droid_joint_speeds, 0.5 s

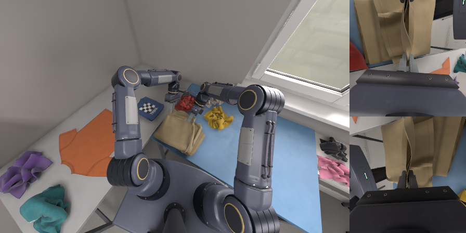R joints -22 63 -2 71 10 71 -61, 454 63 917, -44 28 -85, 87 -8 -48, 7. L joints 15 59 27 69 -32 91 -83, 483 194 917, -52 -7 -85, -83 28 48, 6. Torso joints 554. Base. Camera 42 23 1555, 53 18 -83, 32 -95 0

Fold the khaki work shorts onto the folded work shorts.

[0.12, 0.28, 0.02, -0.40, 0.00, 0.25, -0.07, 0.95, -0.11, 0.33, -0.07, -0.48, -0.03, 0.24, -0.11, 0.96, 0.000, 0.000, 0.000, 0.000]
